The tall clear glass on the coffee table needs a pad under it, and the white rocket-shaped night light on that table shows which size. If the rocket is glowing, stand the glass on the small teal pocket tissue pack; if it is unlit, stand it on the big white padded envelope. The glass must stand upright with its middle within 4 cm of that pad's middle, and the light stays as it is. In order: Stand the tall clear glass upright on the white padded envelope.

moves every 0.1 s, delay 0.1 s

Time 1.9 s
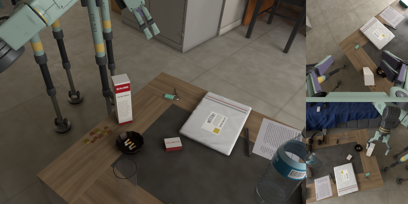C542 R497588444542588520528508405120e408574379

hold
R499502495500501500500
R498506487500503500500
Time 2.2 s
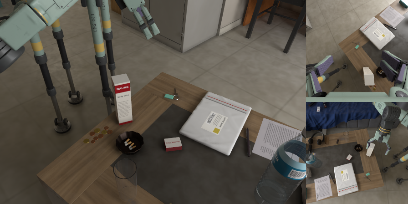C542 R496588444542588520528508404120e408574379

R496510476500506500500
R494514467499509500500
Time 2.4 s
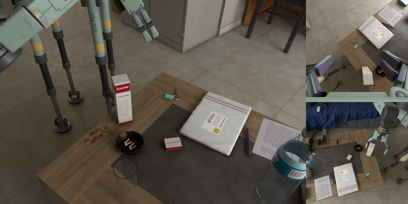C542 R496590440543588519526508404120e406575379

R492518457498513499500
R491521451498515499500
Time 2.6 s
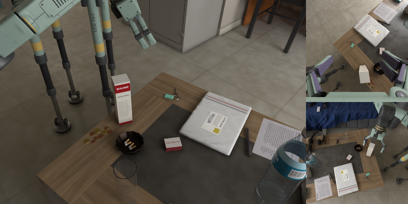C542 R495593432544588515519508402120e401578379

R491521449498517500500e467516505
R491520449498519500500e471514506
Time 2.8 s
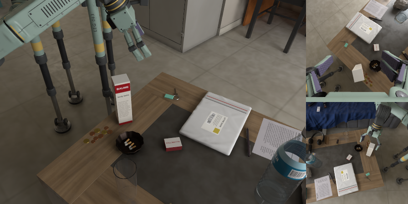C542 R493598422546588509507507400120e393581379

R491518450498520500500e473512506
R491517451498519499500
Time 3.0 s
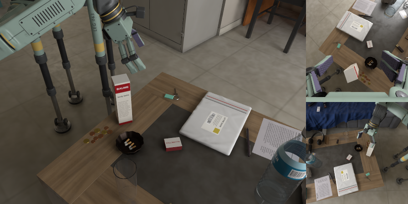C542 R491602411547588502494506400120e387585381

R491516451498520499500
R491515453498520500500
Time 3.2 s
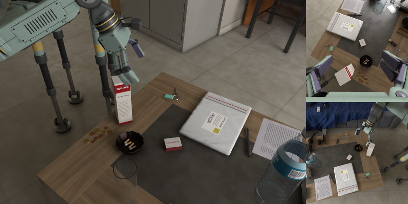C542 R489605401547588494480505402120e381587382

R492515453497519500500
R492517452497519500500
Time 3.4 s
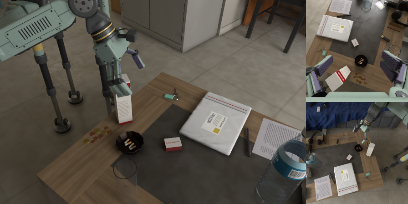C542 R487608391546588487466504406120e377588383

R491520452497520499500
R491522452498520499500e493510504
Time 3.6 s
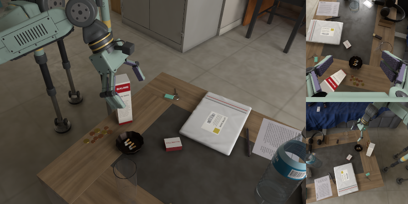C542 R486612381544587479454502411120e375589384

R491524451498519499500e495513504
R491527450498518500500e498513503
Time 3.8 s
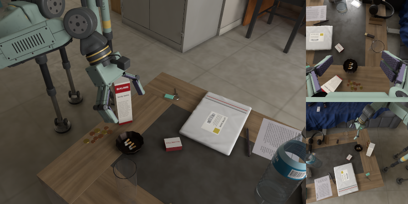C542 R484617371541587472441502419120e373591385

R491526456498515500500
R492525461498513500500
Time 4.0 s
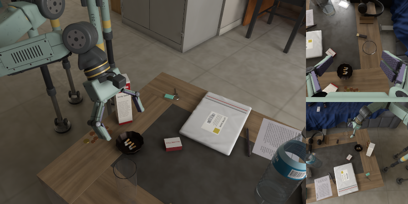C542 R482623361537587466432501427120e372594386

R494521469498510499500
R497514478498507499500
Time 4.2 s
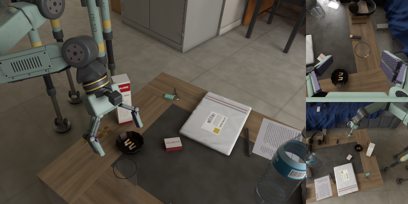C542 R480628353534586463426500433120e372596387

R498508488499504500500
R500503495
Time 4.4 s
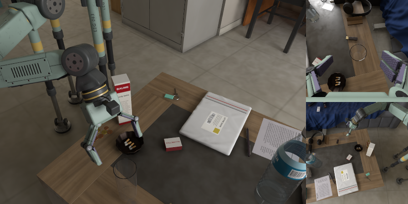C542 R479631349533586460423500436120e372598387

hold
hold
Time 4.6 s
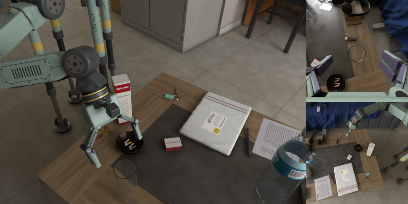C542 R479631348533586460423500437120e372598387

R500500501
hold
R500502500
R502507498
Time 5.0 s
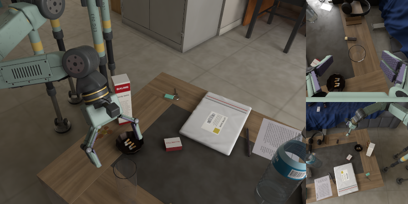C542 R479631348533586460423500436120e372598387

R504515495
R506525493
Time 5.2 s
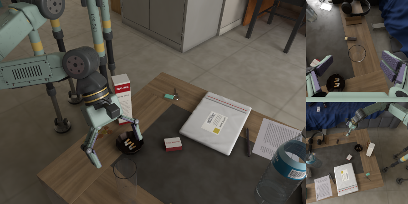C542 R480632348533586460423500437120e372598387

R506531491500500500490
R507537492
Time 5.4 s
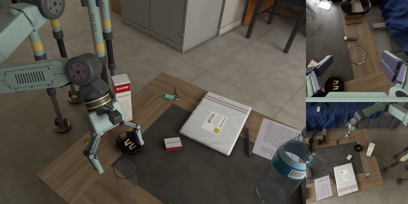C542 R481637346533586460423500437120e373601387

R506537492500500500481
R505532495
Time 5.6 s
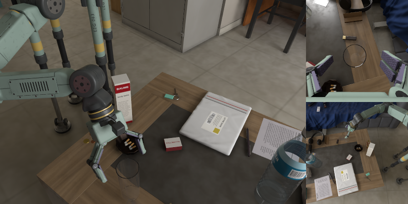C542 R482644345533586460423500436117e375604388

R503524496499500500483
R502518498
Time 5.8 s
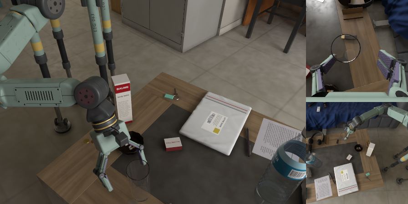C542 R483651343532586460423500436103e376607388

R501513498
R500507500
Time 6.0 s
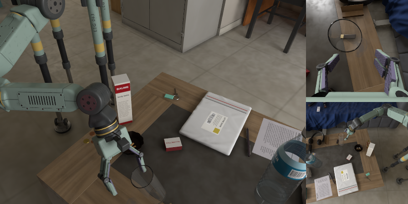C542 R484656343533586460423499436095e376609389

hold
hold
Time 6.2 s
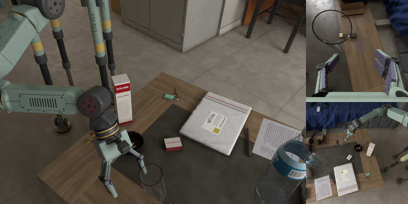C542 R484657343533586460423499436095e376610389

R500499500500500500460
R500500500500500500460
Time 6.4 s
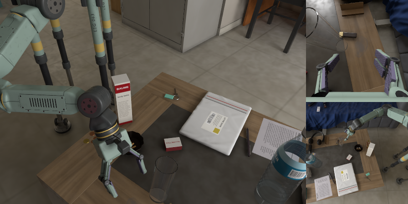C542 R484657343533586460423499436095e376610389

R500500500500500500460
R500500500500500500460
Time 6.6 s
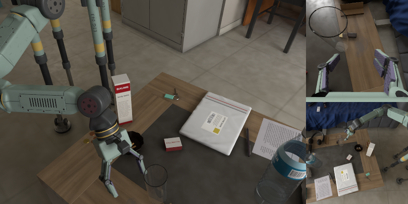C542 R484657343533586460423499436089e376610389

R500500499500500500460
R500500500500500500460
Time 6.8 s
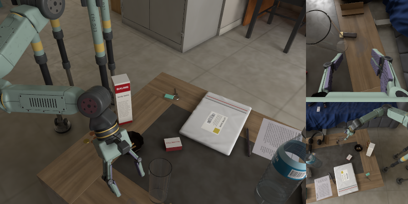C542 R484657343533586460423499436073e376610389

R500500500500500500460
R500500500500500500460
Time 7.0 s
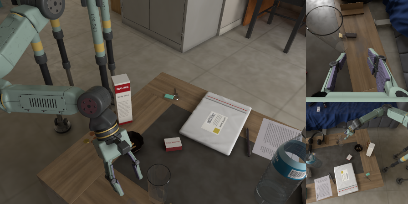C542 R484657343533586460423499436055e376610389

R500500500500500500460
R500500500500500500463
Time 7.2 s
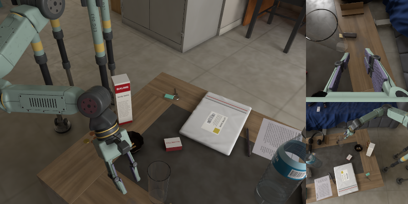C542 R484657343533586460423499436037e376610389

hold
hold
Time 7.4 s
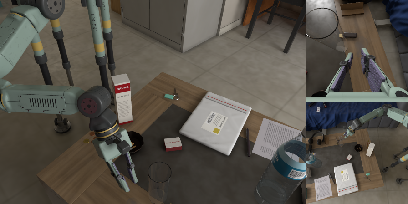C542 R484657343533586460423499436019e376610389

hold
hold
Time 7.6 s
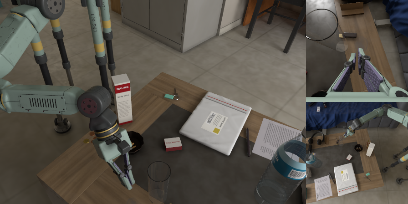C542 R484657343533586460423499436001e376610389

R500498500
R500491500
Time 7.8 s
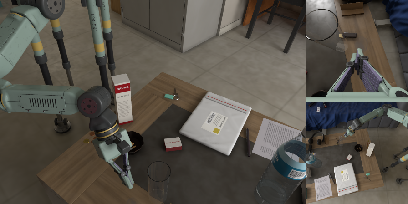C542 R484657343533586460423499436000e376610389

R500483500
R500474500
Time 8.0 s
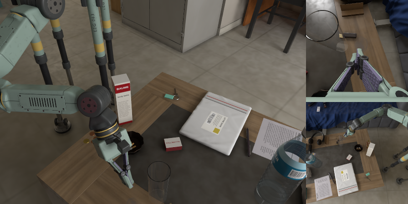C542 R484656343533586460423499436000e376609389

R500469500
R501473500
